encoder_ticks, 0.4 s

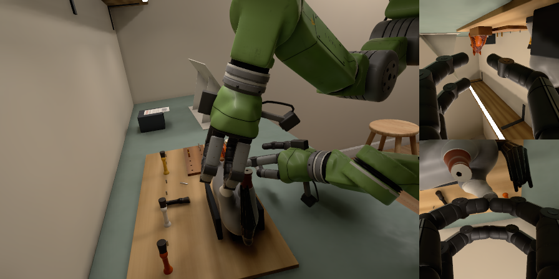R joints -18 21 42 59 119 132 74, 642 -68 149, 34 -11 -93, 32 95 0, 0, tips 19 -7 130, 18 8 130, -18 5 129, -18 -5 129. L joints -29 9 -7 97 78 -55 -144, 488 -213 80, 32 -92 -21, 95 32 6, 21, tips 18 4 145, 18 -33 147, -18 -33 146, -18 109 123. Torso joints 687. Base. Camera 733 260 359, -24 -89 -38, -94 31 -12
1841,2285,2526,2722,3402,3551,2884,0,19,-7,130,18,8,130,-18,5,129,-18,-5,129,1721,2146,1973,3152,2935,1425,413,21,18,4,145,18,-33,147,-18,-33,146,-18,109,123,687,0,0,2048

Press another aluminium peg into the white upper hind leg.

1842,2284,2509,2726,3416,3531,2899,0,19,12,114,18,-22,105,-18,-21,106,-18,22,106,1726,2153,1966,3130,2960,1415,438,22,18,5,145,18,-33,147,-18,-33,147,-18,107,124,686,0,0,2048
